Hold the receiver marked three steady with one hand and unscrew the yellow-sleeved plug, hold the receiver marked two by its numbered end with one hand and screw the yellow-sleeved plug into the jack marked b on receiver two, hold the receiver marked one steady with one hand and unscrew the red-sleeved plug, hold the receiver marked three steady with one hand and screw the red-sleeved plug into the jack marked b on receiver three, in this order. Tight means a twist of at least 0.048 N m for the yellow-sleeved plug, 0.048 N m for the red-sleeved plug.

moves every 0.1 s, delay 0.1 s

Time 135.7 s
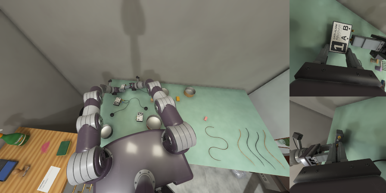C556 R450695410414546522551569551007e516622348 L444704403552574543585452478054e426618324

R501499498546474488500
R501499498546474488500
R501499498547475488500
R501499498546475488500e499501501 Le499503499
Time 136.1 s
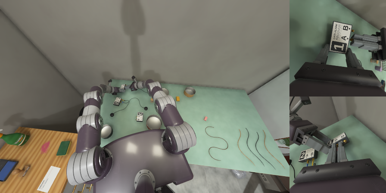C556 R450695410414546522527505596007e516623347 L444704403552574543585452478054e427618324

R500499498546475487500
R501499498547475487500
R501498498547474488500
R501499499546474488500
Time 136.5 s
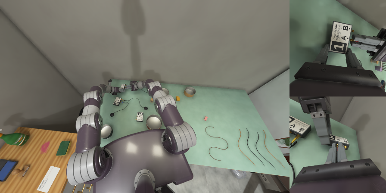C556 R450694410414546523487437577007e516622347 L444703403552574543585452478054e426617324

R501499499546475488500
R501499498547475488500
R501498498547475487500
R500498498547475487500
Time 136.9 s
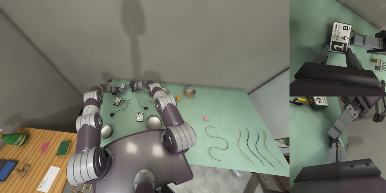C556 R450694410414546522455411507007e517624346 L444703403552574543585452478054e427617324

R500499499543477489500
R501499499526486493500
hold
hold
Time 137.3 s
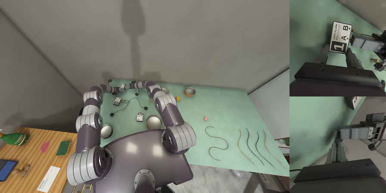C556 R450694410414546522450434444007e517627344 L444703403552574543585452478054e426617324

R500498499500500500500
hold
hold
R501499498500500500510
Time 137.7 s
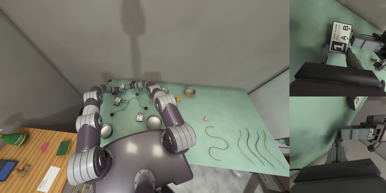C556 R450694410414546522450435443007e517627344 L444703403552574543585452478054e426617324

R501499498500500500506
hold
hold
R500498498497502501500
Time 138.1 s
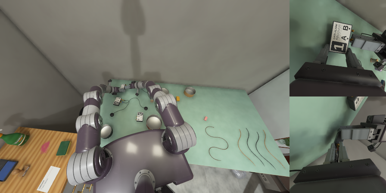C556 R450694410414546522450434443013e517627344 L444703403552574543585452478054e426617324

R500498498481511505500
R501498498463521510500
R501499498455525512500
R500499499454525512500
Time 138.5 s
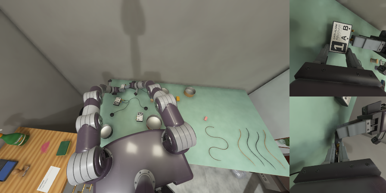C556 R450694410414546523449418474013e517625345 L444703403552574543585452478054e426617324

R500499498453525512500
R501499498454525512500
R501498498454526513500
R501499498453526513500
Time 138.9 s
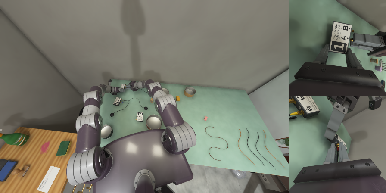C556 R450694410414547522470420552013e516623347 L444703403552574543585452478054e426617324

R500498498454525512500
R500498498454525512500
R500499499454526512500
R501500498454525512500
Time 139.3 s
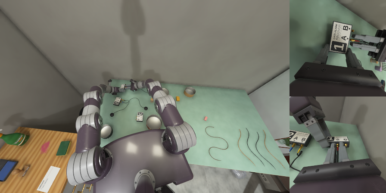C556 R450694410414546522511475596013e516622347 L444703403552574543585452478054e426617324

R501498498454525513500
R501498499454526512500
R501499499454526512500
R500499498454526512500
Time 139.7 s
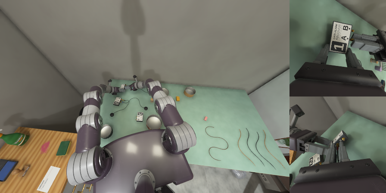C556 R450694410414546522545546577013e516621348 L444703403552574543585452478054e426617324

R500499498454525512500
R500497499454525512500
R501498498454525512500
R501499498457524511486
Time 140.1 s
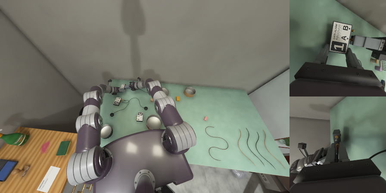C556 R450694410414546522549587506013e516621348 L444703403552574543585452478054e426617324

R501499498473515507500
hold
hold
R500499499504498499500
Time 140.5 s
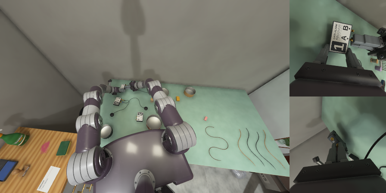C556 R450694410414546522535584460007e516621348 L444703403552574543585452478054e426617324

R500499498520489495500
R501499498537480490500
R501498498545476488500
R501498498547474488500
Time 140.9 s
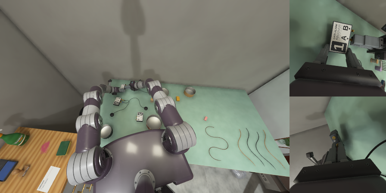C556 R450694410414546522546588492007e516621348 L444703403552574543585452478054e426617324

R501498498546474488500
R501499498546475488500
R501499498547475488500
R501498498547474488500
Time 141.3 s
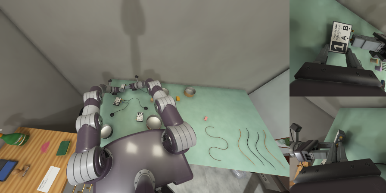C556 R450694410414547522548557567007e516621348 L444703403552574543585452478054e426617324

R501498498546474488500
R502498498546475488500
R502498498547475488500e501502500
R501498498543476489500
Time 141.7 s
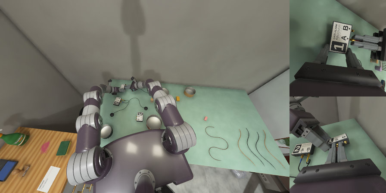C556 R450694410414546523519487597007e517622347 L444703403552574543585452478054e426617324

R500499498526485493500
hold
hold
R501498498500500500500
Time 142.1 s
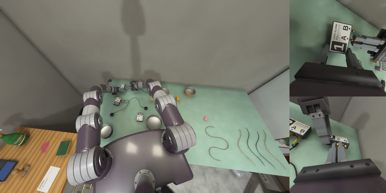C556 R450694410414546522494448585007e517622347 L443703403552574543585452478054e426617324

hold
hold
R500499499
hold
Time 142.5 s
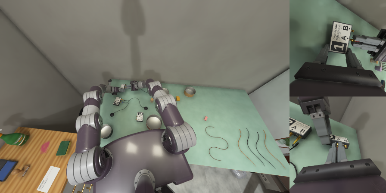C556 R451693410414546522494448585007e517621347 L444703403552573543585452478054e426617324

hold
R501498498
hold
R503497498
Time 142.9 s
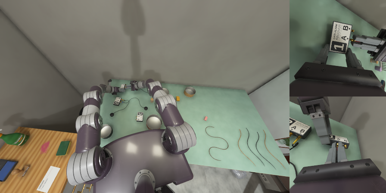C556 R451693410414546522494448585007e517621347 L444703403552574543585452478054e426617324

R505496497
R508494496
R511491495499501500500
R515487495497503500500
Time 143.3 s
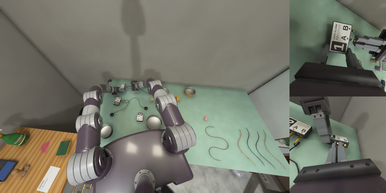C556 R453692410414546523494447585007e518619347 L444703403553573543585452478054e426617324

R519484495496504500500 L501499498500499501500
R524480496494506500500 L500501498499498507500
R528477496492507500500 L500502498498498514500
R533473496490509500500 L500503498496498519500
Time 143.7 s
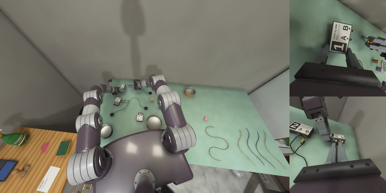C556 R461686408416547526501453588007e522607348 L444704403549576543587456480054e428615325

R537469497488512500500 L501505498495497522500
R539466498486514500500 L500506498495498524500
R540465498485515500500e519457495 L500506499496499523500e516498503
R538464499485515501500 L500505499498499516500
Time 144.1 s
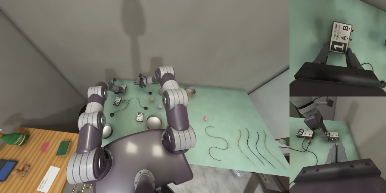C556 R477673408421552532517468593007e529589346 L443707402521590538597484484054e437609327

R535463500486515501500 L500503499499499509500
R530463500488514500500 L499501499500499504500
R526463500489513500500 L499500498500500501518
R521465501491511501500 L499500498
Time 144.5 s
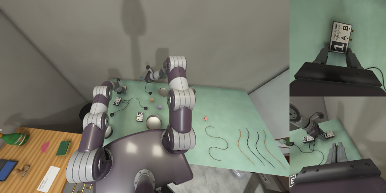C556 R492657408428558538539488591007e536571341 L443708403506593536599500486054e442609328

R518465501493509501500 L499498499
R513466500495507501500 L499490496
R509466500497505501500 L499480493
R504467500499504502500 L499469493
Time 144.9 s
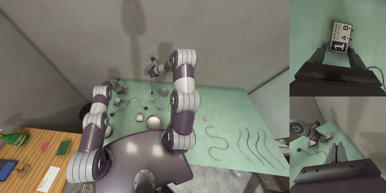C556 R501643408433562542552498585007e540559333 L443707402506593536599500485072e442607328

R501467500501503502500 L499461495
R500470500501502501500 L500455499
R500472500501502501500 L501453503
R499475500501502501500 L501463504
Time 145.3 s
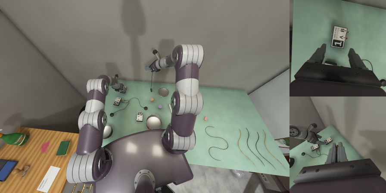C556 R502629409434560545556500583007e540552328 L443691401506593537599500485072e442592326

R500478500501502501500 L500477502
R500481500501501501500 L500488501
R499484499501501501500
R499488499
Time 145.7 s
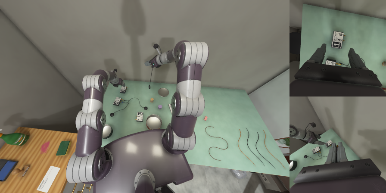C556 R502619410434558547558500581007e540548324 L443680403506593536599500485072e442586324

R500490499 L499499498
R500493499
R500496499
hold
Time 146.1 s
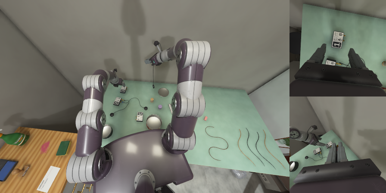C556 R502615410434558548559500581007e540547322 L443680403506593536599500485072e442586324

hold
hold
hold
R499498498
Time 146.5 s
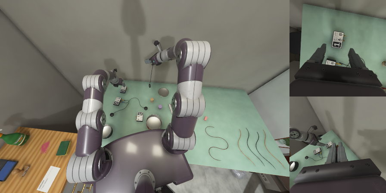C556 R502615410434558548559500581007e540547322 L443680403506593536599500485072e442586324

R499499498
hold
R499499498
hold
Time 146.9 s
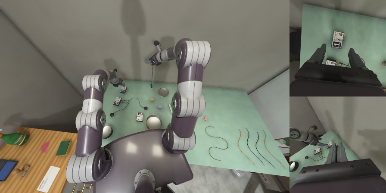C556 R502615410434558548559500581007e540547322 L443680403506593536599500485072e442586324

hold
hold
hold
hold
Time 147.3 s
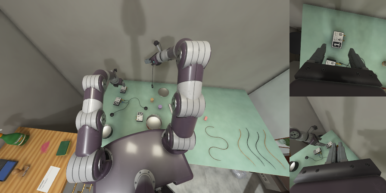C556 R502615410434558548559500581007e540547322 L443680403506593536599500485072e442586324

hold
hold
hold
hold
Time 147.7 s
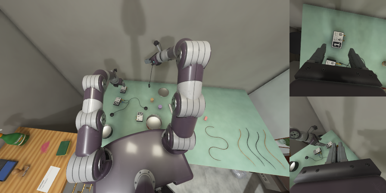C556 R502615410434558548559500581007e540547322 L443680403506593536599500485072e442586324

hold
hold
hold
hold
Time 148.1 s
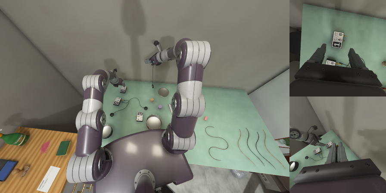C556 R502615410434558548559500581007e540547322 L443680403506593536599500485072e442586324

hold
hold
hold
hold
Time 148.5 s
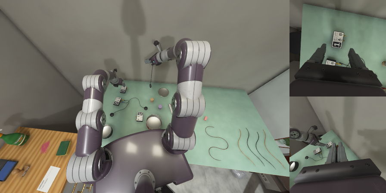C556 R502615410434558548559500581007e540547322 L443680403506593536599500485072e442586324

hold
hold
hold
hold
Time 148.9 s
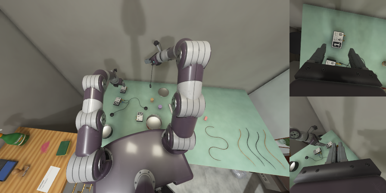C556 R502615410434558548559500581007e540547322 L443680403506593536599500485072e442586324

hold
hold
hold
hold
